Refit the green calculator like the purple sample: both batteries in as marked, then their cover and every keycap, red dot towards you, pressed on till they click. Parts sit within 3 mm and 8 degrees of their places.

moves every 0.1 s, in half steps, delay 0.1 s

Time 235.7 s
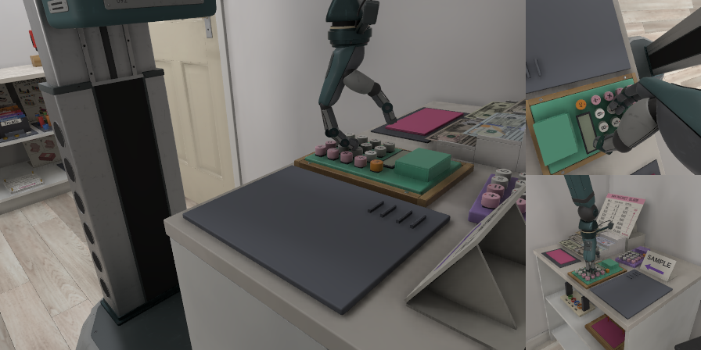C524 R540548402559580485423561520055t515512625i521581625m504582626e492413428

R502504505500456500500m501501500
R501504507500428500500i500502501
R501502507500408500500
R500502509500398500500m500502500
R498504510500394500500i500503500m500502500
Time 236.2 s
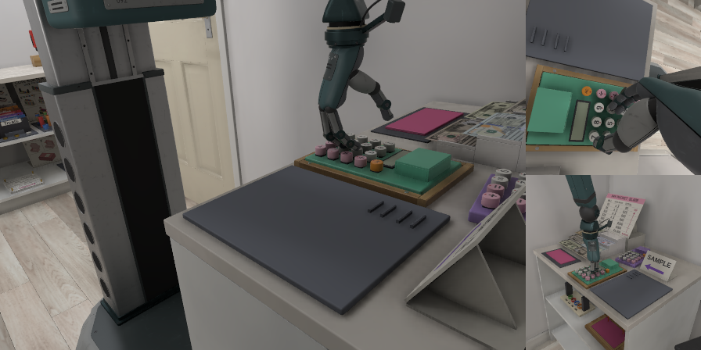C524 R540548405556580522426560470054t515512625i521581626m505582625e491413427

R496504509500394500500i500503500
R496504509500392500500i500504500m500502500
R494504508500394500500
R492504507500394500500
R490504507500394500500
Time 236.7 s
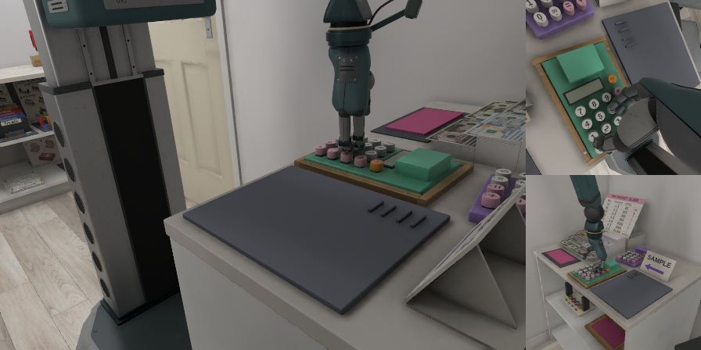C524 R537548408520580557473560425055t515512625i521581626m504582625e491414425

R489504504500392500500i501504500
R490504502500392500500i501505500m499502500
R489504499500394500500
R489504499500394500500
R490504498499394502500
